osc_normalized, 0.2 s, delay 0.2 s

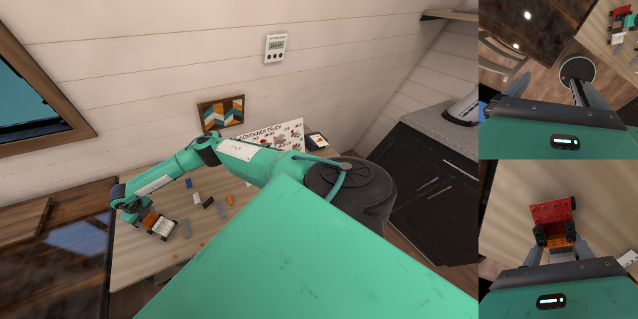R 606 36 69, 1 0 -100, 38 -93 0, 63. L 390 374 501, 0 0 -100, 0 -100 0, 110. Base. Head -46 49. Camera 108 -54 798, 46 -48 -75, -72 -70 0

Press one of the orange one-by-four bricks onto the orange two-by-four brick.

[0.000, 0.000, 0.000, 0.000, 0.000, 0.000, 0.09, 0.000, 0.000, 0.000, 0.000, 0.000, 0.000, -1.00, 0.000, 0.000, 0.000, 0.000, 0.000]
